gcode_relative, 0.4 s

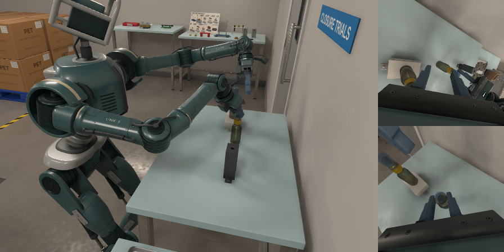R 563 165 994, 38 53 -75, 81 -58 0, 28. L 591 295 1044, 20 -52 -83, 2 -84 54, 49. Base. Camera 607 -837 1456, -21 86 -47, 97 25 2

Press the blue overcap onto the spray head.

T1 G91 G1 X-0.2 Y-0.1 Z-9.6 A0.0 B0.0 C0.0 S20.3
